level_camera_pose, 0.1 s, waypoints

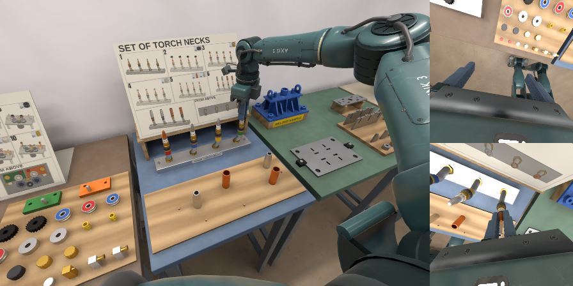R 95 355 556, 0 100 0, 54 0 84, 11. L -448 247 28, 0 100 0, 91 0 41, 110. Base. Head -24 41. Camera 1314, 0 65 76, 100 0 0
R524589389500600500554500584011 L388562257500600500591500541110 B500500500 E500500

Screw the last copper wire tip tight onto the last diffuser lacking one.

R524589389500600500557500582000 B500499500 E502500
